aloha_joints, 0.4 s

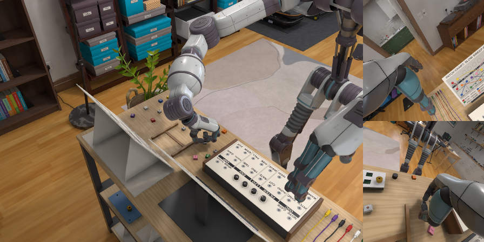R joints 80 24 -83 71 104 -94 -113, 646 -52 29, 0 0 -100, -93 37 0, 1, tips 24 41 134, 27 71 136, 9 54 80. L joints 99 64 -59 88 73 -80 20, 771 488 483, 0 0 -100, -100 0 0, 119, tips 22 14 152, 30 -130 154, 6 -130 154. Torso joints 533. Base. Camera 1186 668 936, -38 -65 -66, -86 52 -1
[1.725, 1.117, -1.038, 1.533, 1.271, -1.404, 0.355, 1.00, 0.022, 0.014, 0.152, 0.030, -0.130, 0.154, 0.006, -0.130, 0.154, 1.397, 0.414, -1.449, 1.238, 1.816, -1.639, -1.964, 0.01, 0.024, 0.041, 0.134, 0.027, 0.071, 0.136, 0.009, 0.054, 0.080, 0.533, 0.000, 0.000, 0.000]

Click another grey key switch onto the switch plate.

[1.723, 1.117, -1.039, 1.535, 1.271, -1.404, 0.357, 1.00, 0.022, 0.014, 0.152, 0.030, -0.130, 0.154, 0.006, -0.130, 0.154, 1.419, 0.452, -1.464, 1.287, 1.838, -1.652, -1.968, 0.00, 0.025, 0.047, 0.131, 0.028, 0.066, 0.133, 0.009, 0.056, 0.079, 0.534, 0.000, 0.000, 0.000]
